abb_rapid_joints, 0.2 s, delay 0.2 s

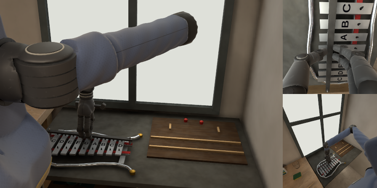R joints 94 35 -114 116 -69 -4 -9, 627 -142 63, -5 0 -100, -100 4 5, 13, tips 0 -18 176, 15 17 178, -15 18 178. Torso joints 758. Base. Camera -580 -538 827, 90 11 -41, 13 -99 2
MoveAbsJ [93.8,34.8,-113.9,115.9,-69.4,-4.1,-8.6], vmax, fine, tool0;
g_MoveTo 13.3;
Set_thumb [0.0,-18.2,176.4];
Set_index [15.2,17.5,178.3];
Set_middle [-15.2,17.7,178.1];
Set_torso [757.8];
Set_base [0.0,0.0,0.0];

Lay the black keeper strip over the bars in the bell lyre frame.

MoveAbsJ [93.8,34.8,-113.9,115.8,-69.4,-4.1,-8.6], vmax, fine, tool0;
g_MoveTo 25.9;
Set_thumb [0.0,-26.0,176.6];
Set_index [15.2,24.8,178.5];
Set_middle [-15.2,25.0,178.4];
